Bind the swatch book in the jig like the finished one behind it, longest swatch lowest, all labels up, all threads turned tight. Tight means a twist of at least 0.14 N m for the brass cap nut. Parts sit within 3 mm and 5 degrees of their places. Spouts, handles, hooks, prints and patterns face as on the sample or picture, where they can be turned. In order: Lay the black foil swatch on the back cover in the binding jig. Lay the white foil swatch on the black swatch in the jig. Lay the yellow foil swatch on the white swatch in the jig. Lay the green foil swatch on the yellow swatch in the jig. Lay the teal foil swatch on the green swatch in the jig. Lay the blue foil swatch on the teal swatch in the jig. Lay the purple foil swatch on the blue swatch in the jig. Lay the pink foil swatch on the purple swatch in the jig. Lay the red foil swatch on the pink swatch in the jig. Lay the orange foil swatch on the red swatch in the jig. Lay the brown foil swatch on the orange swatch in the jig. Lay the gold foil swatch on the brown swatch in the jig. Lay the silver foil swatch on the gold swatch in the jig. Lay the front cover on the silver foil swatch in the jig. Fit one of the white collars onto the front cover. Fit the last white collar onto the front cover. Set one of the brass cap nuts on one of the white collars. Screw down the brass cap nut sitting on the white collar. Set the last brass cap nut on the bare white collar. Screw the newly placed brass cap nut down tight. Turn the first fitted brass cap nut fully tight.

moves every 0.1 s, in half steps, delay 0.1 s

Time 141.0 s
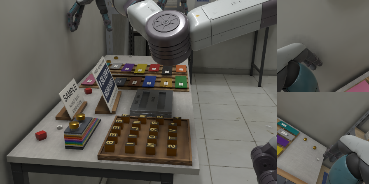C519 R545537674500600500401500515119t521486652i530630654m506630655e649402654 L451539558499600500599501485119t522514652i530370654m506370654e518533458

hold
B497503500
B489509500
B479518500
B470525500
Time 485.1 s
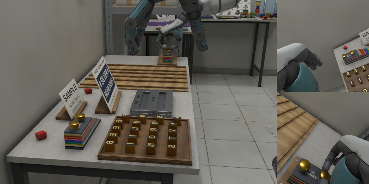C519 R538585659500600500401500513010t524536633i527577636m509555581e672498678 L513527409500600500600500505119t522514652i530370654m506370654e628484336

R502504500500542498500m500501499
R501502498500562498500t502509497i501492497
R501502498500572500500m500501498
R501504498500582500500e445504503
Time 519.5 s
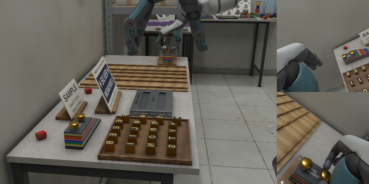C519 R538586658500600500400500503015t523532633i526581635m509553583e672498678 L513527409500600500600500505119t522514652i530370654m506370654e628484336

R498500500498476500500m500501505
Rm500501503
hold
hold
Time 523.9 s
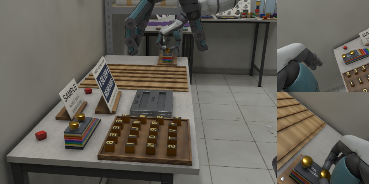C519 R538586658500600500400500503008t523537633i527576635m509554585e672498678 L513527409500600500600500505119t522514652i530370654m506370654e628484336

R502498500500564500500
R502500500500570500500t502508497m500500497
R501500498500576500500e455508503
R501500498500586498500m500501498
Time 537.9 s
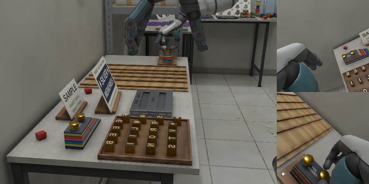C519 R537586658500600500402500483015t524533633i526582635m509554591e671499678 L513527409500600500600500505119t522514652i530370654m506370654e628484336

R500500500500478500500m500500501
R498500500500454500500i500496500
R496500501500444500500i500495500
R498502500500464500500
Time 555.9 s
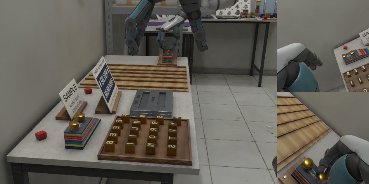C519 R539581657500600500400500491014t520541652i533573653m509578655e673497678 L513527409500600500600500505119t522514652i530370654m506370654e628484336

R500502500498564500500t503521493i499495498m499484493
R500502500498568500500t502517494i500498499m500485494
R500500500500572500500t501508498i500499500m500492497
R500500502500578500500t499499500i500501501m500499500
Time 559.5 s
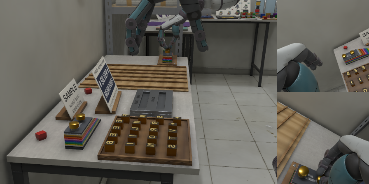C519 R539579657500600500405500533001t517551649i533568652m509577654e672498678 L513527408500600500600500505119t522514652i530370654m506370654e628484336

R502514501500564498500t505488503i501511502m499502499
R502514501500528498500t505482504i501515503m500505500
R502514500500482498500t502480504i501512502m500507501
R502508501501446498500t501486502
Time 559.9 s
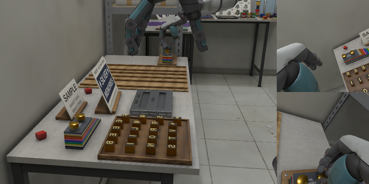C519 R539580657499600500425499566017t521542651i534578654m509580653e666502678 L513528409500600500600500505119t522514652i530370654m506370654e628484336

R502500501502428500500t500496501
R502496501500428500500t500501500m500500501
R500498502498436500500m500499500
R499500502498440500500t500503500i500499500
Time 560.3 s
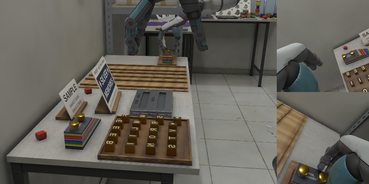C519 R539581657501600501404500527033t522531653i534584654m509584655e672498678 L513527409500600500600500505119t522514652i530370654m506370654e628484336

R499500504500442502500t500503500
R499498504500442502500t500508499i499497500m500497499
R500498502498452500500t499501500i500499500m500499500
R498498500498472500500
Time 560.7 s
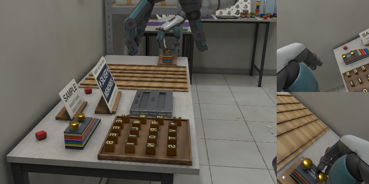C519 R539581658500600502401500484027t522535653i534582654m509583654e673497678 L513527409500600500600500505119t522514652i530370654m506370654e628484336

R498500500
hold
Rt500499500
Rt500502500i500498500m500498500
Rt500505500i500495500m500495500
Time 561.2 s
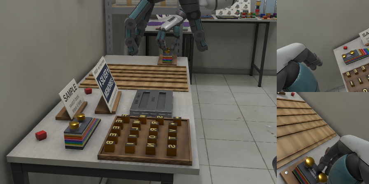C519 R539581658500600501404500472027t521535653i534582654m509582654e672498678 L513527409500600500600500505119t522514652i530370654m506370654e628484336

hold
Rt500505500i500495500m500495500
Rt500499500i500495500m500501500
Rt500504499i499499500m500498499
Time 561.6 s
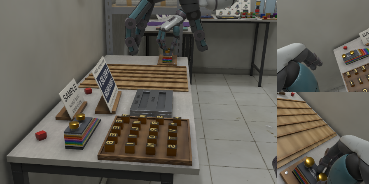C519 R539581658500600500404500472019t521538654i534577655m509578655e672498678 L513527409500600500600500505119t522514652i530370654m506370654e628484336

R500502500500502500500t501517495i499494498m500492497
R498502500500506500500t503526491i498491496m499488495
R498502500498512500500t502524492
R500502500498520500500t502523492i498490497m499487495
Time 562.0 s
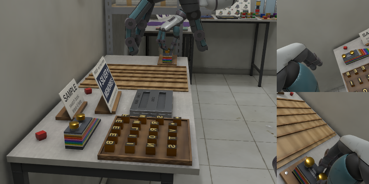C519 R539581658500600500403500474015t522541653i534574654m509578654e672498678 L513527409500600500600500505119t522514652i530370654m506370654e628484336

R500502498500526500500t502524492i498490497
R500502500500530500500t504528490i498489496m499485494
R500502500500530500500t505531488i498488495m499483493
R500502500500530500500t506532487i498488495m499482492
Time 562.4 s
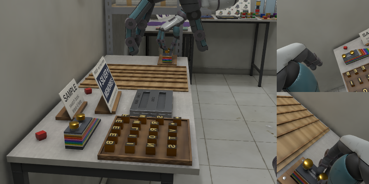C519 R539581657500600500400500491014t519541653i533573654m508578654e673497678 L513527409500600500600500505119t522514652i530370654m506370654e628484336

R498502500500530500500t507531488
R498504500500532500500i498489496m500482492
R500504500500532500500t509530488i498490496
R500504500500532498500t510529489m500483493
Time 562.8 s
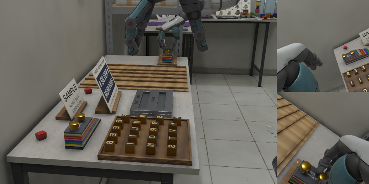C519 R539581657499600500401499513012t516542652i534572653m508578654e674497678 L513527409500600500600500505119t522514652i530370654m506370654e628484336

R498504500500530498500t511528490i497492497
R499504502500530500500
R500504502500526500500t505527490i498494498m499482492
R501502504500516500500t501525490
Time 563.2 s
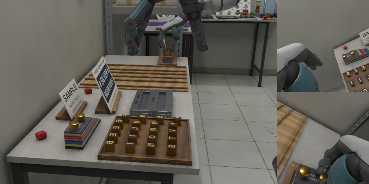C519 R539581657499600500406499535010t525543653i533570652m509579655e672498678 L513527408500600500600500505119t522514652i530370654m506370654e628484336

Rt494519492i499495499m499481492
Rt492514494i499494498m500487495
Rt493511496m500495499
R505504503t495510496i499491497
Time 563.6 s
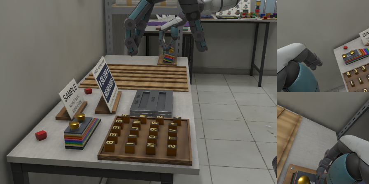C519 R538581657499600500409499541000t529556649i533571653m508562648e671499678 L513528409500600500600500505119t522514652i530370654m506370654e628484336

R505504503500500498500t495504498i500495498m500504502
R507504504501500496500t493490502i500504500m501512503
R507506504501496496500t493479504i501511501m501518504
R505506505500492498500t492476505i501511502m501518505
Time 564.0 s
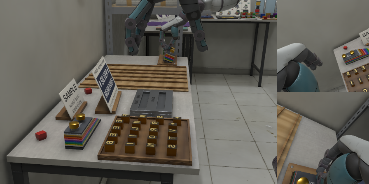C519 R539581657500600500409500542000t529556649i533572653m508566650e671499678 L513527409500600500600500505119t522514652i530370654m506370654e628484336

R505508505500474498500t491474505i501508501m501518506
R504510507500450498500t490475504m501520507
R504512507500438500500t488477503
R503510512500438500500t488486500m500500499
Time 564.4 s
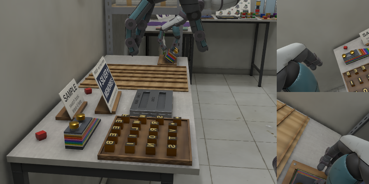C519 R539580657501600500403501524029t527534653i534583655m509585655e673497678 L513528408500600500600500505119t522514652i530370654m506370654e628484336

R501510514500440500500t487494500m500497499
R499510513500448502500t493503499i500499500m500493499
R498512511500460502500t495513499i499498500m500497499
R498512511500474502500
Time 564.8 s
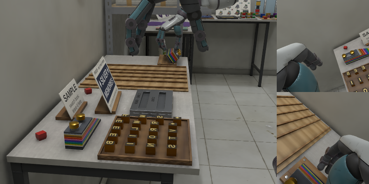C519 R540580657502600500401502484039t528525654i534583654m509585655e673497678 L513527408500600500600500505119t522514652i530370654m506370654e628484336

Rt492509499
hold
hold
hold
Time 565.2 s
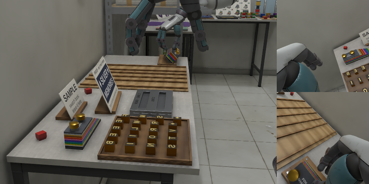C519 R540580658502600500404502474025t530537652i533581654m509583654e672498678 L513527408500600500600500505119t522514652i530370654m506370654e628484336

hold
R494518508501498506500
R490522509500498508500
hold
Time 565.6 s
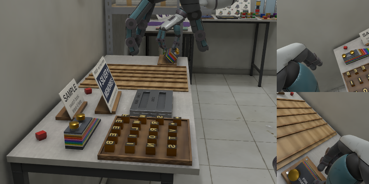C519 R540580658501600500404501474025t530537652i533581654m509583654e672498678 L513527408500600500600500505119t522514652i530370654m506370654e628484336

R499504502500500498500
hold
Rt494501500i500498500m500498500
hold
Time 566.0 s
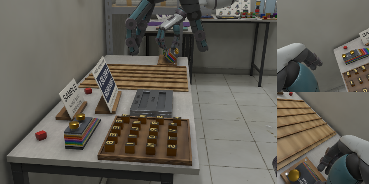C519 R539579658502600499403502475024t525538652i533581654m509584654e672498678 L513527409500600500600500505119t522514652i530370654m506370654e628484336

R502506501
hold
R500512502501498504500t498498500
R499516502501498506500t498496501i500501500
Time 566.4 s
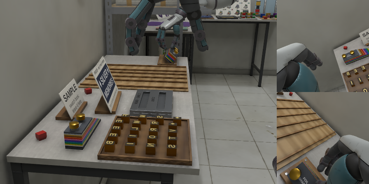C519 R539579658502600500403502474021t524539652i533579654m509582654e672498678 L513527408500600500600500505119t522514652i530370654m506370654e628484336

R500518502t498495501i501502500
R500518502500496502500t498494502i501503500m500500501
Rt497494502
Rt497494502i500501500
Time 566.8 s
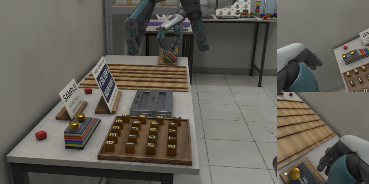C519 R539579657500600501404500473023t524538652i534581654m509582654e673497678 L514527408500600500600500505119t522514652i530370654m506370654e628484336

Rt496493502
hold
R499520504t495493501
hold
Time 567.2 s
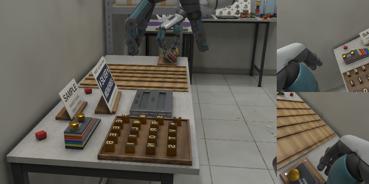C519 R539579657500600501404500473026t524536653i534582654m509582655e672498678 L513527408500600500600500505119t522514652i530370654m506370654e628484336

Rt494493501
hold
R498522507t493493501
R495524505
R491524506
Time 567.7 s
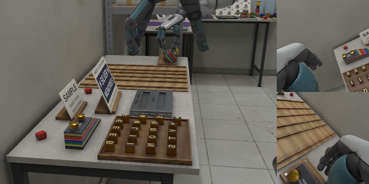C519 R539579657500600501404500473027t523534653i534582654m509582655e672498678 L513527408500600500600500505119t522514652i530370654m506370654e628484336

R490524509t492494500
R488524509
R488524509t492496500
R489524507t492496500
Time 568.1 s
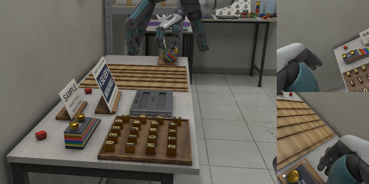C519 R537579657500600501404501473029t523532653i534582654m509582655e670499678 L513527408500600500600500505119t522514652i530370654m506370654e628484336

R493524506t493496500
R497520505t496496501
Rt499496501
Rt502496501
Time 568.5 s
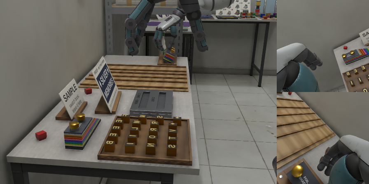C519 R535581658500600501404500473028t515534652i534582654m509582655e669500678 L513527409500600500600500505119t522514652i530370654m506370654e628484336

R502514501499498502500t504495501
Rt505495502
Rt506496502
Rt507496502
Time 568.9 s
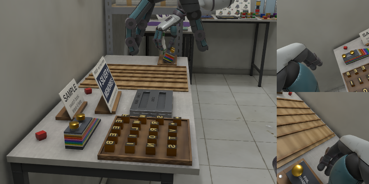C519 R535581658500600501404500473028t516534653i534582654m509582655e669500678 L513527408500600500600500505119t522514652i530370654m506370654e628484336

Rt507496501
R500516500t508495501
R496516501t509495501
R494516501
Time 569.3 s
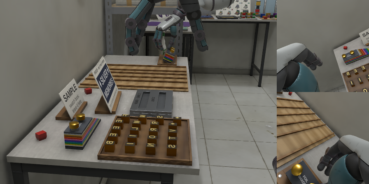C519 R535580659499600501404500472027t517534653i534582654m509582655e669500678 L513527409500600500600500505119t522514652i530370654m506370654e628484336

R492516502t509496501
R490516502
R490518502t508497501
R490518502t507498501
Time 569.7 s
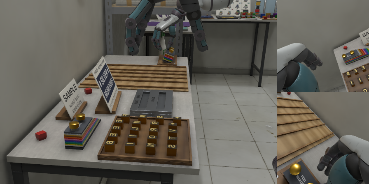C519 R533581660500600501404500472029t521532653i534582654m509582655e667502678 L513527409500600500600500505119t522514652i530370654m506370654e628484336

R493518504t506498501
R492518502t505498501
R494518499
R496516499
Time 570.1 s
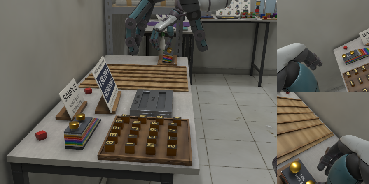C519 R531582661500600501404500472027t523535653i534582654m509582655e665503678 L513527409500600500600500505119t522514652i530370654m506370654e628484336

Rt503496501
hold
Rt502496500
Rt501496500
hold
R506514499t501496501
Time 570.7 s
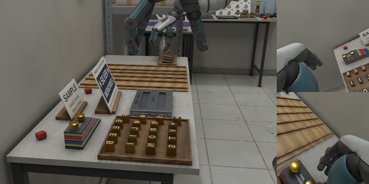C519 R530582661500600501404500472027t523534653i534582654m509582655e665504678 L513527409500600500600500505119t522514652i530370654m506370654e628484336

R508514498t501496501
R510514498t500495501
R510514498
R510516498
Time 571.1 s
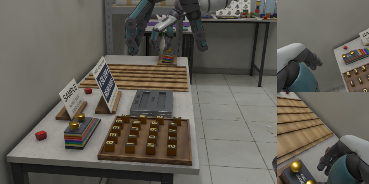C519 R531582661500600501404500472026t522536653i534582654m509582655e665503678 L513527408500600500600500505119t522514652i530370654m506370654e628484336

R510516498t501493502
Rt501492502
Rt501491502
Rt501490502
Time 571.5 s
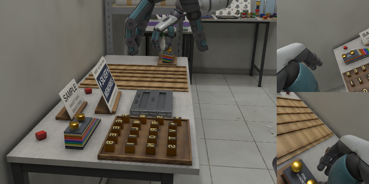C519 R532582661500600501404500472024t521537653i534582654m509582655e666503678 L513527408500600500600500505119t522514652i530370654m506370654e628484336

hold
R502516500t501489502
R498516500t501488502
R495514503
R493512504t501488502
R493508504
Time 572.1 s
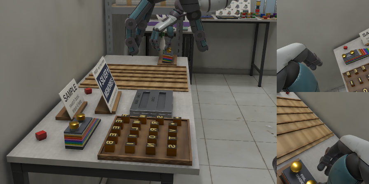C519 R531582661500600501404500472028t522534653i534582654m509582655e665503678 L513527408500600500600500505119t522514652i530370654m506370654e628484336

R493502504
R493498506
R491494506t500497500
R493486506t500502500
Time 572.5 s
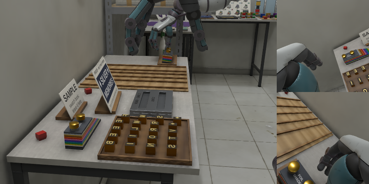C519 R529582662500600500404500472036t522525655i534582654m509582655e664504678 L513527409500600500600500505119t522514652i530370654m506370654e628484336

R495482503t499507499
R499478504t499508499
R501476504
R501480504
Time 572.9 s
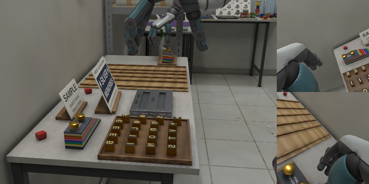C519 R528578663499600500404499472030t522532654i534582654m509582655e664504678 L513527409500600500600500505119t522514652i530370654m506370654e628484336

R500490502
hold
hold
hold
R504498499500504500500t500498500i500503500m500503500
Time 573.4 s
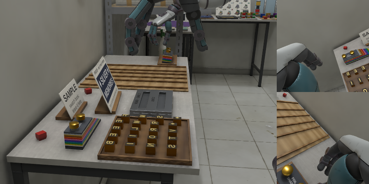C519 R528575663499600500404499472028t522533654i534582654m509582655e665503678 L513527409500600500600500505119t522514652i530370654m506370654e628484336

R506498501500508500500t500494500i500506500m500507500
R510496500500512500500t500491500i500509500m500510500
R513494501500516500500t500489500i500510500m500511500
R515494503500520500500t500489500i500511500m500511500
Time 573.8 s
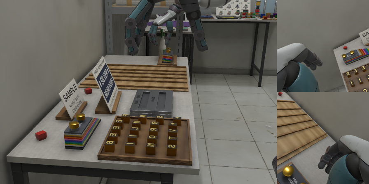C519 R530575663499600500402499479043t521526654i534590654m509590655e666502678 L513527409500600500600500505119t522514652i530370654m506370654e628484336

R517494502498522499500t500489500i500511500m500510500
R519496502498524499500
R521498503500524500500
R521502501500524500500
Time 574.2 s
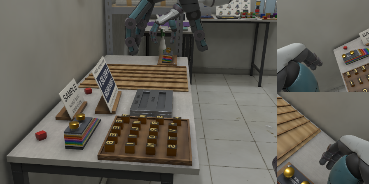C519 R534573664500600500400500496066t521515654i534602655m509601655e670498678 L513527409500600500600500505119t522514652i530370654m506370654e628484336

R519502502500522498500
R517502502500518498500
R515504501500512500500
R511504502500506500500
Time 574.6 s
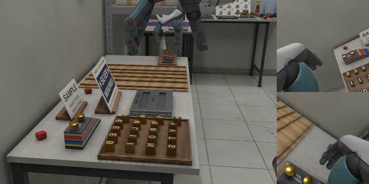C519 R538574664500600500401500511067t521514654i534602654m509602655e674495678 L513527409500600500600500505119t522514652i530370654m506370654e628484336

R507504502
R502518501
R500536500
R500548500
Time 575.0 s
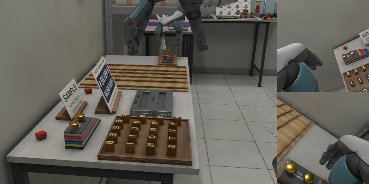C519 R539576664500600500401500512067t521514654i534602654m509602655e675495678 L513527409500600500600500505119t522514652i530370654m506370654e628484336

R500550500
R500546500
R500542498
R500534500
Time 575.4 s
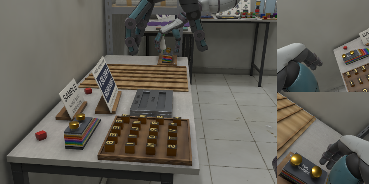C519 R539586665500600500401500512067t521514654i534602654m509602655e673497678 L513527409500600500600500505119t522514652i530370654m506370654e628484336

R500528500
R500518500
R500510500
R504502499
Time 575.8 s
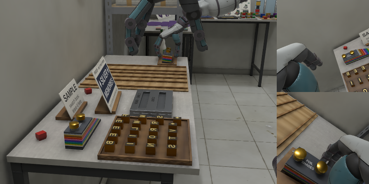C519 R539592664500600500401500512067t521514654i534602654m509602655e672499678 L513527409500600500600500505119t522514652i530370654m506370654e628484336

R508500498
R510500500
R510500500
R510500500
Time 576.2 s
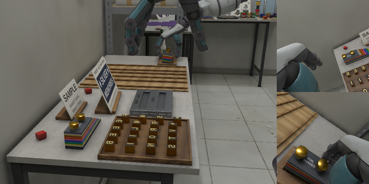C519 R541592664500600500401500512067t521514654i534602654m509602655e673499678 L513527409500600500600500505119t522514652i530370654m506370654e628484336

R510500498
R508500498
R508500498
hold
